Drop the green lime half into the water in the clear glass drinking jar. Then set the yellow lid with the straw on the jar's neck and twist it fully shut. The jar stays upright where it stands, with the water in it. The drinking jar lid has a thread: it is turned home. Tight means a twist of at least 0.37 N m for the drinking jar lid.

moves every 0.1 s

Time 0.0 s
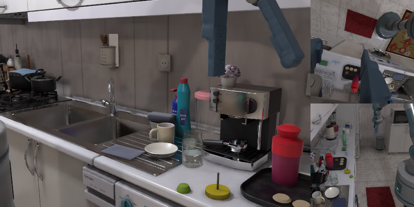C512 R525517364500600500425500566090e438420388

R498499500
R497502506500499500500
R496508515500497500500
R495515527500495500500
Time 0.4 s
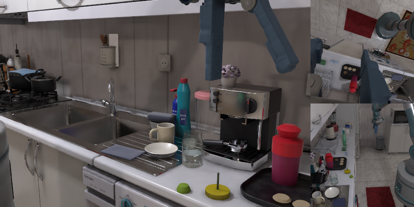C512 R524520368500600500423500563090e438420389

R494522537500492500500
R493526543500491499500
R493527544500491499500
R492526544501491500500
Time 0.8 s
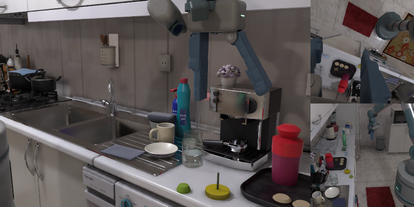C512 R522532387500600499415501553090e438420395

R492526544501491500500
R493526544501491500500
R492527545500491500500
R492527545500491500500
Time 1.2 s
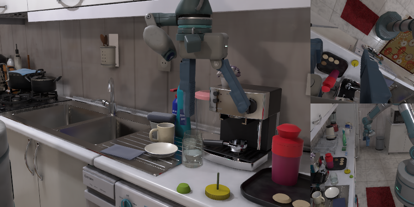C512 R519544406500600499409500541090e442422402

R493526544501491499500
R493526544501491499500
R493526544501491500500
R492527544501491500500
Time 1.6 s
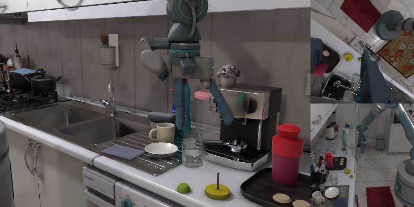C512 R517556425500600499404500528090e447426411

R493527544501491500500
R493526544501491500500
R493526544501491500500
R493522537501492499500
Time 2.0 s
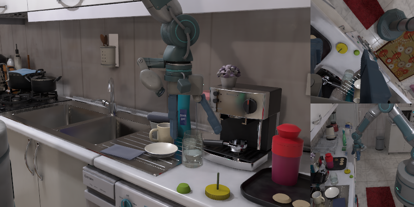C512 R514568443499600499401500515090e452432422

R495516528501494499500
R497508516
R498503506501499500500
hold
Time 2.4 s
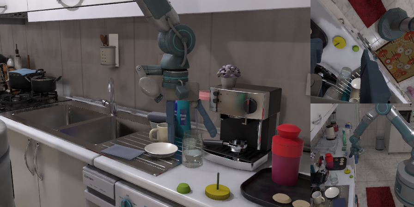C512 R513572449500600500401500511090e454435427

hold
R498498500
hold
hold
R497497500
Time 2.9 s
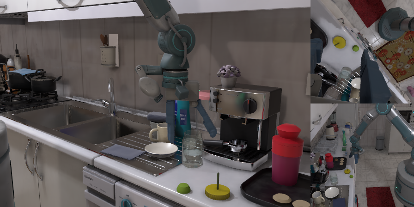C512 R513571449500600500401500511090e454435427

hold
hold
hold
R499508504500500500460
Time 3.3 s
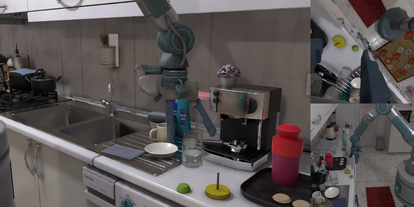C512 R513571450500600500401500511090e454435427

R500518509500500501460
R501531514500500502460
R501539518500500502464
R501543519500500502500
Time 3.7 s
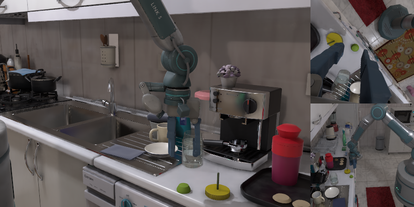C512 R514586456497600500401497511046e460444432

R501540519
R501532515501500501500
R500522510
R499510504
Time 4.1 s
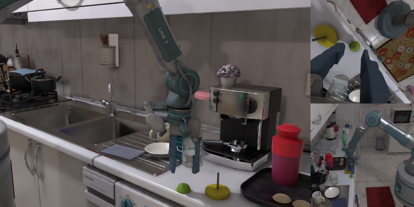C512 R515599462495600500401495511046e467456438

hold
R498498500500500500500
hold
hold
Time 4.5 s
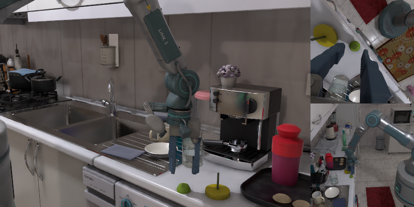C512 R515599462495600500401495511046e467457438

hold
hold
R500507501
R501516501
R500522501
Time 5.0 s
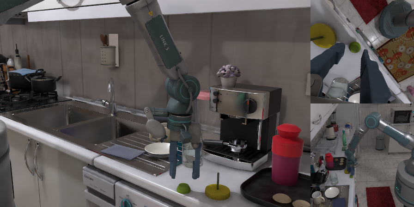C512 R515604462494600500401494511046e469460439

R500521501
R499519500
R498516500
R499509500
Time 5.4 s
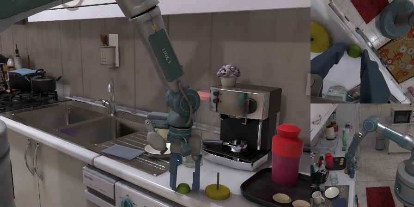C512 R515612462494600500401494511046e472466440

hold
hold
R498498499500500500472
hold
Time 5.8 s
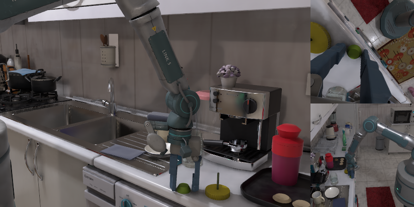C512 R515612462494600500401494511036e472467440

hold
hold
hold
hold
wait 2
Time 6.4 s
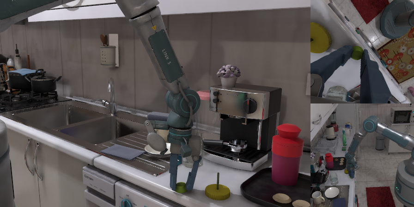C512 R515612462494600500401494511027e472467440

R498489500500497499500
R498475500500493499500
R499458501500489500500
R500449504500486501500
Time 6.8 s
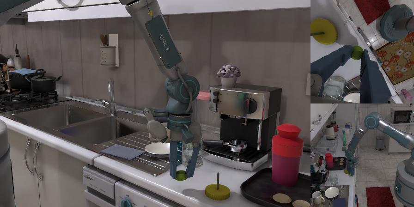C512 R515600463495600500400495499027e468459439

R503449515500484500500
R507455527500483500500
R511466539499484500500
R514475546499485501500
